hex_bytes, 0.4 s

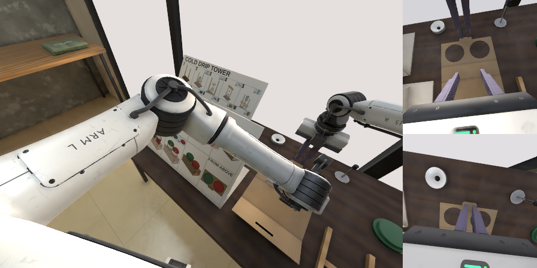R 383 504 340, -1 100 -1, 76 0 -65, 13. L 285 506 226, 33 86 39, 76 0 -65, 64. Base. Camera 541, 0 73 69, 100 0 0

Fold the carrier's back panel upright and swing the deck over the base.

94C7FF91F800800800E687CA7FE92180C8197FD7F8800800800
